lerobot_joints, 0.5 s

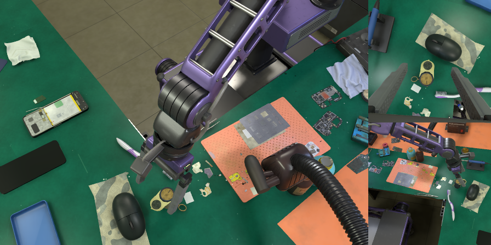R joints -53 49 -36 83 -147 -37 0, 607 299 103, 36 6 -93, 15 -99 -1, 80. Torso joints 47. Camera 695 508 738, -31 -41 -86, -79 62 -1
{"j1.pos": -52.7, "j2.pos": 49.4, "j3.pos": -36.4, "j4.pos": 83.4, "j5.pos": -147.4, "j6.pos": -36.8, "j7.pos": -0.1, "grip.pos": 100, "t1.pos": 46.9}

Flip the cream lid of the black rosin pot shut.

{"j1.pos": -51.5, "j2.pos": 55.2, "j3.pos": -38.2, "j4.pos": 76.8, "j5.pos": -143.7, "j6.pos": -43.7, "j7.pos": -0.6, "grip.pos": 50, "t1.pos": 45.5}
